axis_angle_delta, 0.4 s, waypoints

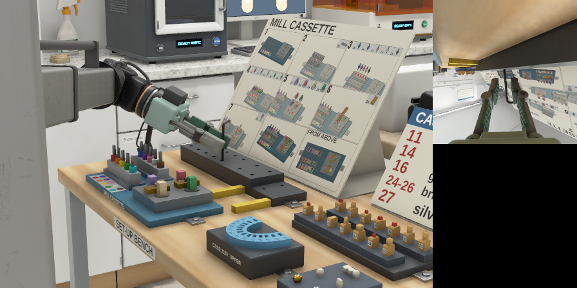R 555 -657 64, -70 -58 -42, 64 -77 0, 24. Camera -529 -24 390, 84 -49 -25, -50 -86 -1

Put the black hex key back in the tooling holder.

position: 0.0 0.0 0.0; gripper: 0.0
